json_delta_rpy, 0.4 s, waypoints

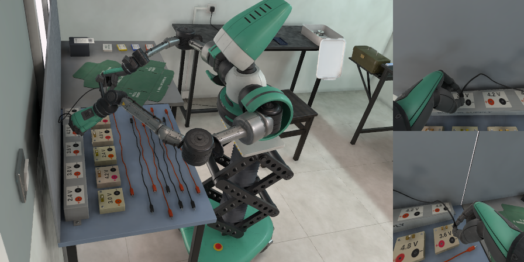R 583 -263 144, 32 35 -88, 81 -59 6, 0, tips 15 37 124, 16 59 126, 6 45 62, -10 43 55, -22 42 51. L 701 7 158, 16 -44 -89, -95 -32 -1, 0, tips 15 -36 124, 16 -58 125, 6 -45 63, -10 -43 56, -22 -42 51. Base. Camera 677 1140 972, -29 -76 -58, -95 28 12

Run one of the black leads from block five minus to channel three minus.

{"right": {"position": {"x": 4.5, "y": -0.5, "z": -58.0}, "rotation": {"roll": 8.6, "pitch": -2.6, "yaw": -3.1}, "thumb": {"thumb_x": 1.2, "thumb_y": 11.0, "thumb_z": -4.1}, "index": {"index_x": 1.7, "index_y": -11.4, "index_z": -4.2}, "middle": {"middle_x": -0.1, "middle_y": -0.6, "middle_z": 0.6}, "ring": {"ring_x": 0.0, "ring_y": -0.5, "ring_z": 0.2}, "little": {"little_x": 0.4, "little_y": 0.0, "little_z": 0.0}}, "left": {"position": {"x": 13.6, "y": -16.0, "z": -42.8}, "rotation": {"roll": -8.9, "pitch": -1.9, "yaw": 1.9}, "thumb": {"thumb_x": 1.1, "thumb_y": -9.9, "thumb_z": -3.0}, "index": {"index_x": 1.3, "index_y": 9.9, "index_z": -3.2}, "middle": {"middle_x": 0.0, "middle_y": 0.0, "middle_z": -0.1}, "ring": {"ring_x": -0.1, "ring_y": -0.3, "ring_z": -0.1}, "little": {"little_x": 0.4, "little_y": 0.0, "little_z": -0.1}}}
